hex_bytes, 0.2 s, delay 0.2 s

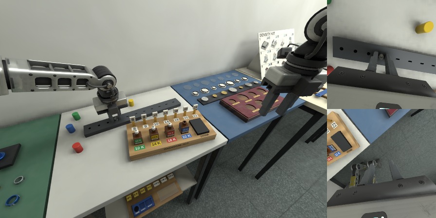R 308 239 287, 0 100 0, 100 0 4, 40. L -206 387 420, -10 97 20, 90 0 45, 21. Base. Camera 1240, 0 63 78, 100 0 0

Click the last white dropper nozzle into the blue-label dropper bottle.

800800800800800800A257FF800804800800800FFF800800800
